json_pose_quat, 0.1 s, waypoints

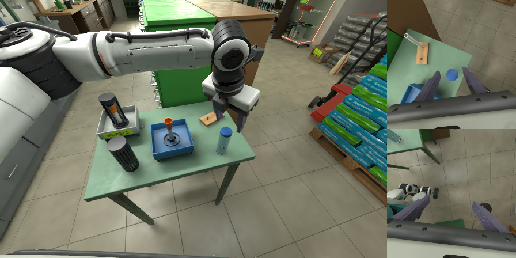R 251 -436 1111, 0 0 -100, 0 -100 0, 128. L 478 -102 1018, 25 -22 -94, -65 -76 0, 68. Base. Camera 149 2 1344, 67 3 -74, 4 -100 0
{"right": {"position": [0.251, -0.436, 1.111], "rotation": [0.000, 1.000, 0.000, 0.000], "gripper": 0.128}, "left": {"position": [0.478, -0.102, 1.018], "rotation": [0.060, 0.924, -0.344, 0.159], "gripper": 0.068}, "base": [0.000, 0.000, 0.000]}

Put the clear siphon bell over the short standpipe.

{"right": {"position": [0.251, -0.435, 1.111]}, "left": {"position": [0.477, -0.104, 1.013], "rotation": [0.060, 0.924, -0.340, 0.163]}}
